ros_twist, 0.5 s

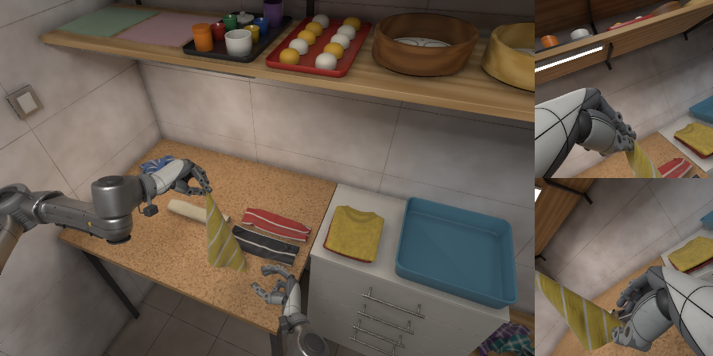R 563 -131 990, 17 95 -25, 98 -17 0, 32, tips 15 27 134, 26 75 135, 7 75 135, -11 44 71. L 642 53 1200, 43 -35 -84, -87 9 -48, 0, tips 17 -43 136, 27 -51 135, 8 -53 136, -11 -47 60. Base. Camera 176 -370 1806, 64 33 -69, 41 -91 -5

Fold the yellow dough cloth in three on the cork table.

right_twist: {linear: {x: 0.000, y: 0.000, z: 0.000}, angular: {x: 0.00, y: 0.00, z: 0.00}}
right_gripper: {position: 0.032}
right_thumb: {thumb_x: 0.000, thumb_y: 0.000, thumb_z: 0.000}
right_index: {index_x: 0.000, index_y: 0.000, index_z: 0.000}
right_middle: {middle_x: 0.000, middle_y: 0.000, middle_z: 0.000}
right_ring: {ring_x: 0.000, ring_y: 0.000, ring_z: 0.000}
left_twist: {linear: {x: 0.000, y: 0.000, z: 0.000}, angular: {x: 0.00, y: 0.00, z: 0.00}}
left_gripper: {position: 0.000}
left_thumb: {thumb_x: 0.000, thumb_y: 0.000, thumb_z: 0.000}
left_index: {index_x: 0.000, index_y: 0.000, index_z: 0.000}
left_middle: {middle_x: 0.000, middle_y: 0.000, middle_z: 0.000}
left_ring: {ring_x: 0.000, ring_y: 0.000, ring_z: 0.000}
cmd_vel: {linear: {x: 0.000, y: 0.000}, angular: {z: 0.000}}
